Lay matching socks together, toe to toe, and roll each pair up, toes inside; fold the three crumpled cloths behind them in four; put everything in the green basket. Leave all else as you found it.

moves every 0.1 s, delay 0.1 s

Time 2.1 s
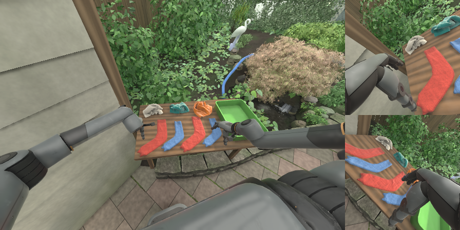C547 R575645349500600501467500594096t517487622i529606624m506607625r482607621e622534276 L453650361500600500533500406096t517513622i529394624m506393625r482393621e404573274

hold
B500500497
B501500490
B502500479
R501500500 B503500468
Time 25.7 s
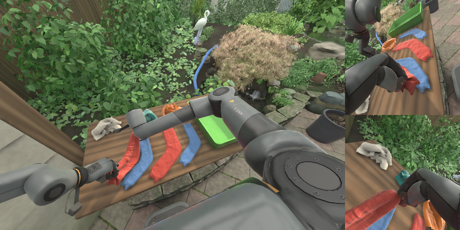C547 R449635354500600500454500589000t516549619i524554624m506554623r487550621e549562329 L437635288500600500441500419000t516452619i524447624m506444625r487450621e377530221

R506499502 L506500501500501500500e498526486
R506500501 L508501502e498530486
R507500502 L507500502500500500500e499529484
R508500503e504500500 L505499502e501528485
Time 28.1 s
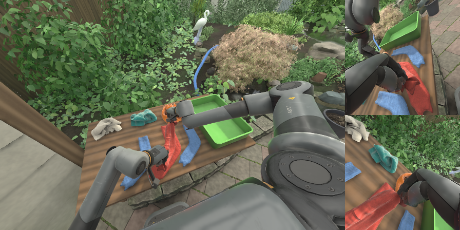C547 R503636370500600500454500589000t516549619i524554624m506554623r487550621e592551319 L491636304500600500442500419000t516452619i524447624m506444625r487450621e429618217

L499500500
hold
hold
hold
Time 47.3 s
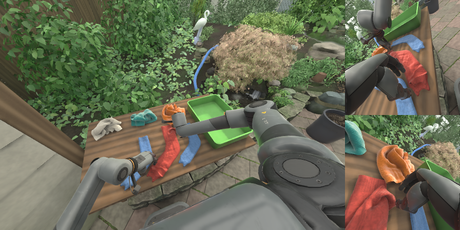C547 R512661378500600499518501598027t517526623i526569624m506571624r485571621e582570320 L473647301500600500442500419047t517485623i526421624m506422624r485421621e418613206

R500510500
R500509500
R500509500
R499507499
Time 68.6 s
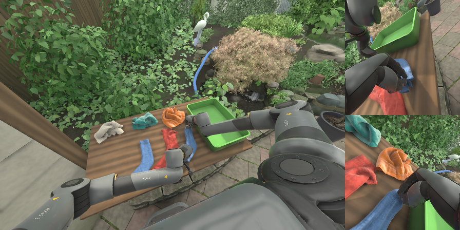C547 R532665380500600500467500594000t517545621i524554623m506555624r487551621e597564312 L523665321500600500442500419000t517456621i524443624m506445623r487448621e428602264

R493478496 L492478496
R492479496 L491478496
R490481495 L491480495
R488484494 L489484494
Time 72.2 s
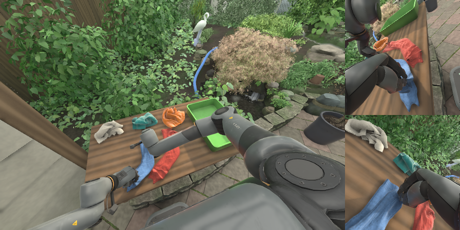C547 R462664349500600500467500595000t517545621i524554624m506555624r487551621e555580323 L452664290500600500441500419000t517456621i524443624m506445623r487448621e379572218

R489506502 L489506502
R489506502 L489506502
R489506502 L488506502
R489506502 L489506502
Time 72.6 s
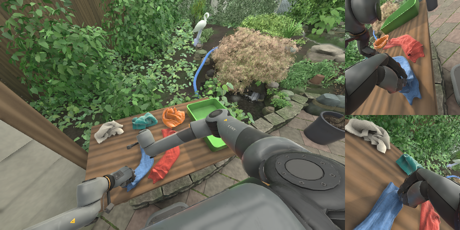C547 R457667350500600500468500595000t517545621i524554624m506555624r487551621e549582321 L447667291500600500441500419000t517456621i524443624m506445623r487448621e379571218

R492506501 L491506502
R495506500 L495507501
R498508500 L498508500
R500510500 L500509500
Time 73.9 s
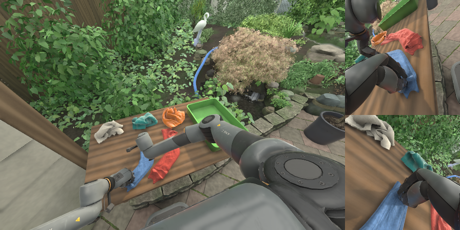C547 R454675351500600500468500595000t517545621i524554624m506555624r487551621e543587318 L444676291500600500441500419000t517456621i524443624m506445623r487448621e381576218

Rt501506498i500495498m500498499r500501500 L499500499t501493498i499507498m500501500r500498500
R499500502t501497501i500501500m500501500r500505500 L499500498t500502501i500501499m500498501r500495500
R499500503t500490503i500505501m500504501r499508500 L499499497t500509502i500497500m500495501r499492500
R499500503t500486503i501508501m500508501r499510500 L498500497t500513502i501494500m500492501r499492500
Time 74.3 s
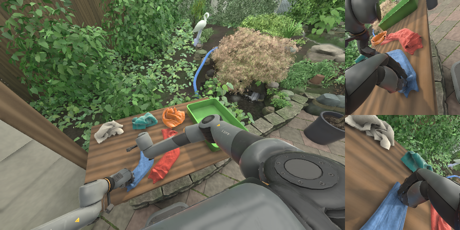C547 R454676352500600500468500595000t517544621i524555624m506556624r487554621e543587318 L443676291500600500441500419000t517457621i524444624m506444624r487445621e381576217

R499500502t500490502i500504501m500504501r500505500 L498500497t500510502i500495501m500496501r500495500
R498500503t500491501i501507500m500507500r499507500 L498500497t500509501i501493500m500494500r499493500
R498500503t500498500i500502500m500501500r500502500 L498500498t500504500i500497500m500497500r500496500
R499500503t500494500i501507500m500506500r499506500 L498500498t500506500i501494500m500494500r499493500
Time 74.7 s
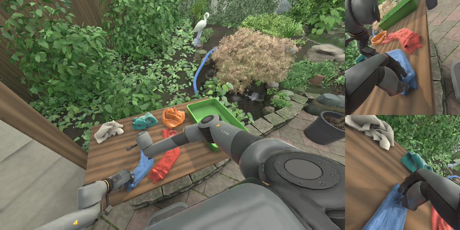C547 R453676353500600500468500595015t517531624i525562625m506563625r486563621e542587318 L443676289500600500441500419016t517469623i525437624m506437624r486437621e381575216

R499500503t500498500i500502500m500501500r500501500 L498500497t500502500i500498500m500498500r500498500
R499499503t500493500i501506500m500506500r499506500 L498500497t500506500i501494500m500494500r499494500
R499499503t500498500i500501500m500501500r500501500 L498500497t500503500i500498500m500498500r500498500
R500500503t500493500i501506500m500507500r499507500 Lt500507500i501494500m500493500r499494500
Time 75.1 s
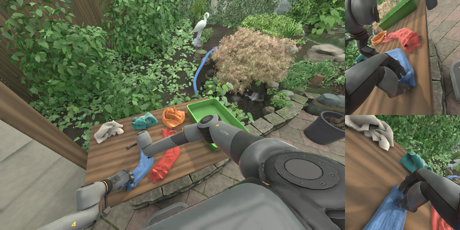C547 R452675354500600500468500595024t517526624i525567625m506567625r486567621e541587318 L442676288500600500441500419026t517474623i525432624m506432624r486432621e381575215

R500500502t500499500i500501500m500502500r500502500 L499500498t500502500i500498500m500498500r500498500
R500500501t500494500i501507500m500507500r499507500 Lt500507500i501494500m500493500r499494500
R500500501t500495500 Lt500505500
Lm500496500
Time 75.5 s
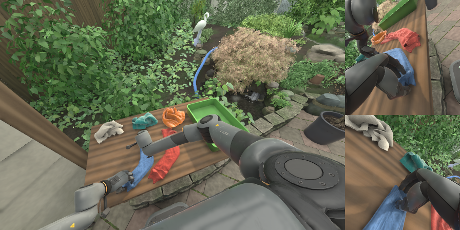C547 R452676355500600500468500595033t517522624i526572625m506572625r485573621e541586318 L441676288500600500441500419037t517480623i526427624m506426625r485427621e381574214

hold
hold
R500499500 L500499500i500499500r500499500
R500496500 L500498499
R500492500 L500496499
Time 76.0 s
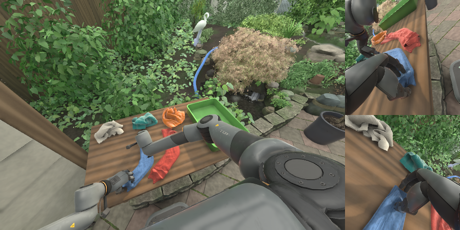C547 R452675355500600500468500595040t517519624i526575625m506575625r485575621e541586318 L441675288500600500441500419042t517483623i526424624m506424625r485424621e381574214

R500488500 L500494500
R500484500 L500492500t500501500i500499500m500499500r500499500
R500482500 L500493500
R501482500500499499500e505488508 L500495500
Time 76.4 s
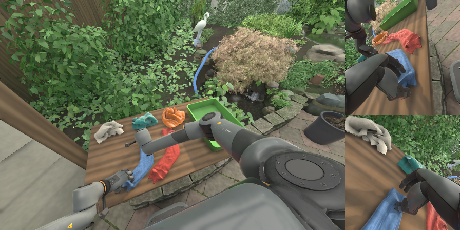C547 R452670355500600500468500595040t517519624i526575625m506575625r485575621e543584319 L441673287500600500441500419043t517483623i526423624m506423625r485423621e380572214

R506483499500497500500
R514484498500495500500
R524484497500492500500
R533484496500489500500
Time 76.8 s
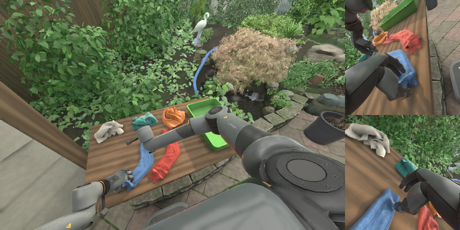C547 R457662354500600500462500593040t517519624i526575625m506575625r485575621e549579323 L441672287500600500441500419044t517483623i526423624m506423625r485423621e380571214

R541485495499486500500e547477506
R544485495499484500500e549474502
R543485495499484500500e547473498
R541487495499486500500e543475494
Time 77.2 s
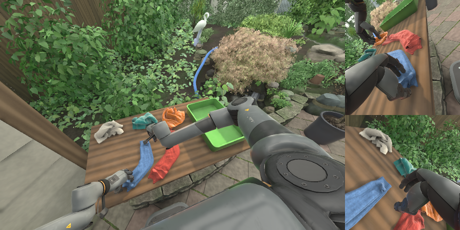C547 R474655352500600500443499582040t517519624i526575625m506575625r485575621e568571325 L441672287500600500441500419044t517483623i526423624m506423625r485423621e379571214

R535490496500488500500e534478493
R527492496499491500500
R514495498499495500500
R504499500 L500500500
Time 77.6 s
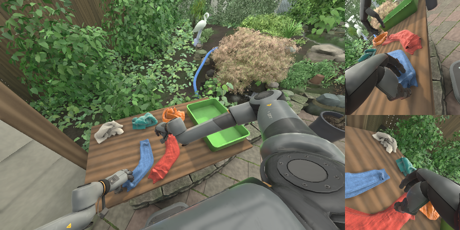C547 R487651351499600500431500572040t517519624i526575625m506575625r485575621e583561322 L441672288500600500441500419044t517483623i526423624m506423625r485423621e379572214

hold
hold
L501501501501500500500
L502503502502500499500
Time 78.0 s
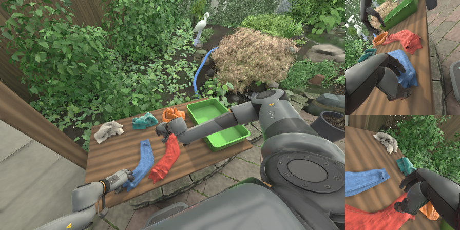C547 R488651351500600500430500572040t517519624i526575625m506575625r485575621e585560322 L441672288500600500441500419044t517483623i526423624m506423625r485423621e380572214

L503505502502499498500
L502506502502499498500
L502506502502500499500
L502505502502500499500
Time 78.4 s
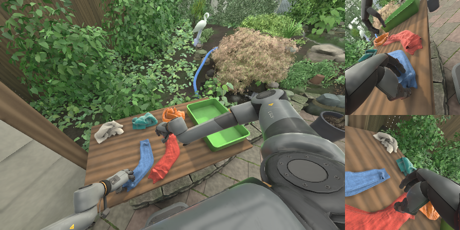C547 R488651351500600500430500572040t517519624i526575625m506575625r485575621e584560322 L442674289502600503442504419044t517483623i526423624m506423625r485423621e381575212

L501506501
L500505501
L500504500
L500504500
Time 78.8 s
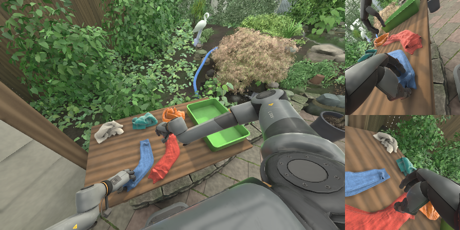C547 R488651351500600500430500572040t517519624i526575625m506575625r485575621e584560322 L443677289503600504442505419044t517483623i526423624m506423625r485423621e382578211

L500504500
L500503500
hold
hold
L500501500501500500500t500498500r500504500
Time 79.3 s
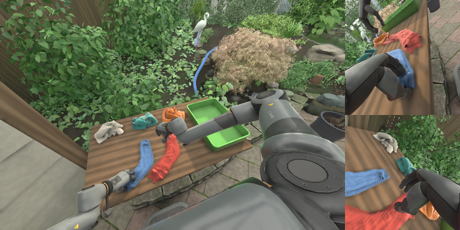C547 R488651351500600500430500572040t517519624i526575625m506575625r485575621e584560322 L443678289503600504442505419044t517484623i526423624m506423624r485423621e383579212

Lt500494500i500503500m500501500r501506500
L501501501501500499500t501490499i500505500m500503500
hold
L501501502502500499500t501489498i500506499m500504499r500502500
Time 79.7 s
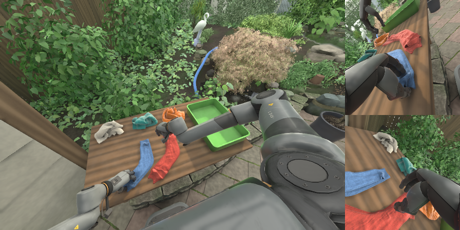C547 R488651351500600500430500572040t517519624i526575625m506575625r485575621e584560322 L443678290504600505442507419039t517480623i526425624m506424624r485428621e383580211

L501501502502500499500t501490498i499507499m500505499r500503500
L501500501502500498500r500503500
L501500502502500498500t500494499i500505499m500504500r500504500
L502500502502500499500t500496500i500504500m500503500r500503500
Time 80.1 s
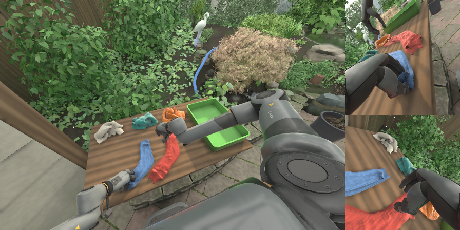C547 R488651351500600500430500572040t517519624i526575625m506575625r485575621e584560322 L443678290506600508442510419021t518468621i525432624m506429623r485431621e384581209

L502500502502500499500t500496500m500503500r500503500
L501500502502500499500i500503500m500503500r500503500
L501500502502500499500t500496499i500503499m500504500r500504500
L501500502502500499500i500504499r500504500
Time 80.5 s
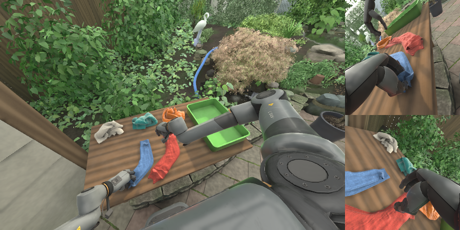C547 R488651351500600500430500572040t517519624i526575625m506575625r485575621e584560322 L444678291507599511442513419013t518464621i525436623m506433623r486434621e386583207

L502500501502500499500t500497500m500503500
L501500501501500499500t500498500r500502500
L501500501501500499500t500498500i500502500m500502500r500502500
L501500501501500499500t500497499i500503500m500502500r500502500
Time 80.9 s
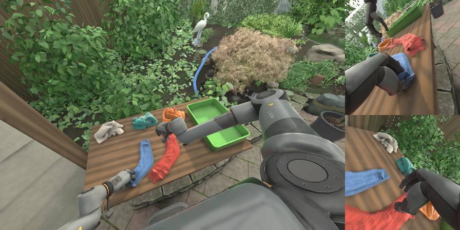C547 R488651351500600500430500572040t517519624i526575625m506575625r485575621e584560322 L445678292509599513442516420007t518461621i525439623m506437623r486438621e387585206

Lm500502500r500502500
Lt500497499m500502500r500502500
Li500502500
Lt500497500i500503500m500502500
Lr500501500
Lt500496499i500503499r500502500
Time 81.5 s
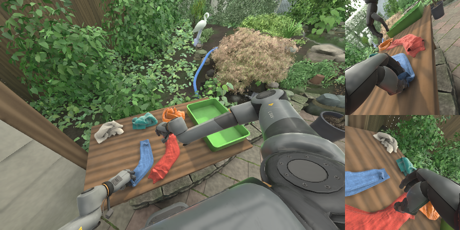C547 R488651351500600500430500572040t517519624i526575625m506575625r485575621e584560322 L445678292510598514443517420003t517460621i525441624m506440624r486442621e387585205

Lt501495499i500504499m500502500
Lr500502500
Lm500503499
L500499501t501494498i500505499r500502500
L502496502496500503500m500503499
L503492504491500506500
L504489506487500509500i500505498e481472549
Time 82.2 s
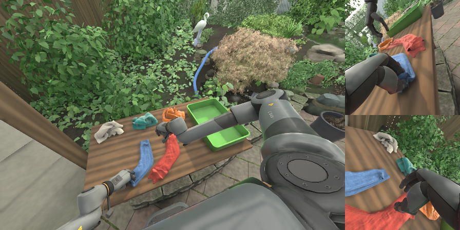C547 R488651351500600500430500572040t517519624i526575625m506575625r485575621e584560322 L445677293508599512442515420001t518459622i525442624m506441624r487445621e386584208

L504488506485500510500m500503499r500501500e485470555
L504489505484500511500t501493498i500505498
L504490505484500511500
L505492505486500510500
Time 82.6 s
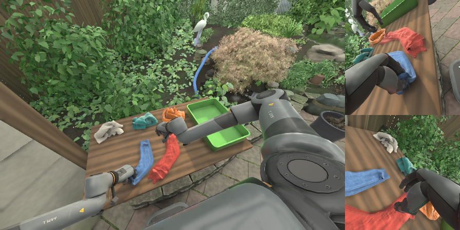C547 R488651351500600500430500572040t517519624i526575625m506575625r485575621e584560322 L446673294494599491442489419001t518460622i525442624m506442624r487446621e380572228

R500499499 L506495506487500509500
L506496507487500509500
L506496508487500509500
L506497508488500508500
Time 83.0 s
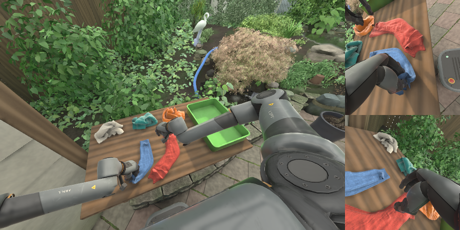C547 R488651351500600500430500572040t517519624i526575625m506575625r485575621e585560322 L448670296480594471446465424001t518460622i525442624m506442624r487446621e383569246

L506498508489500508500
L506498508489500508500
L506499507489500508500
L506501507489500508500
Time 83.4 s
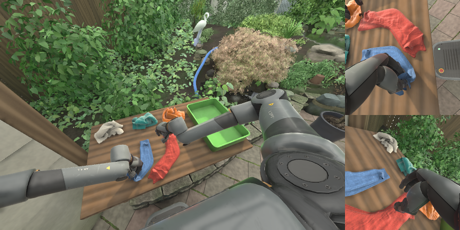C547 R488651351500600500430500572040t517519624i526575625m506575625r485575621e584560322 L449669299468584456451446432001t517460622i524442624m506442624r487446621e389568259

L506503507489500508500
L506505508488500508500
L506506507488500508500e527504525
L506506507490500508500
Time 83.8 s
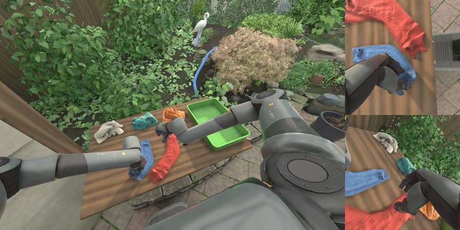C547 R488651351500600500430500572040t517519624i526575625m506575625r485575621e584560322 L451670301459570442459429443001t517460622i524442624m506442624r487446621e399570270

L505507506491500507500
L503506505492500506500
L503504504494500505500i500505499
L502502502496500502500
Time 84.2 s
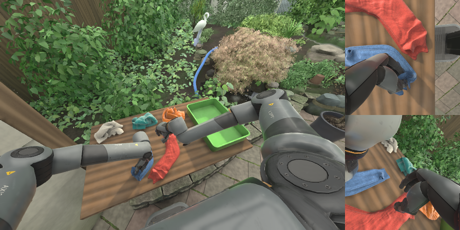C547 R488651351500600500430500572040t517519624i526575625m506575625r485575621e584560322 L453672304452556433467417454001t517460622i524442623m506443624r487446621e410574278

hold
Lt501492497i500505498r500501500
hold
hold
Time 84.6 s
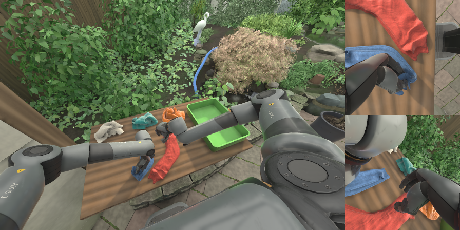C547 R488651351500600500430500572040t517519624i526575625m506575625r485575621e584560322 L454673304451553431469415457001t517460622i524443624m506443623r487446621e413575279

Lt501493498i500505499r500499500
L500499500t500499499i500501500m500499500r500496500
Lt500507501i500496501m500496501r499492500
L499498500t499508501
L499498500t500513502i501490501m500492501r499491500
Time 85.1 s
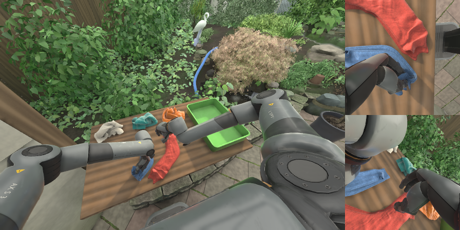C547 R488651351500600500430500572040t517519624i526575625m506575625r485575621e584560322 L454672304451553431469415457003t517461622i524442624m506441624r487443621e413574279

L500497500t500505501i500497500m500497500r500496500
L502496502t500507500i501494500m500494500r499493500
L504496505501500500500t500501500i500499500m500499500r500498500
L507495508t500505500i500495500m500495500r500495500
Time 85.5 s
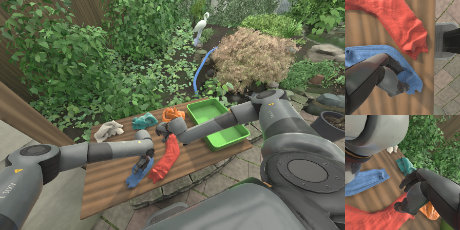C547 R488651351500600500430500572040t517519624i526575625m506575625r485575621e584560322 L454671305451553431469415457019t517471624i525435625m506435624r486435621e412574279

L509493511502500499500t500502500i500498500m500498500r500498500
L508492511502500498500t500504500i500496500m500496500r500496500
L506492509503500498500t500502500i500499500m500498500r500498500
L504492506503500498500t500503500i500497500m500497500r500497500
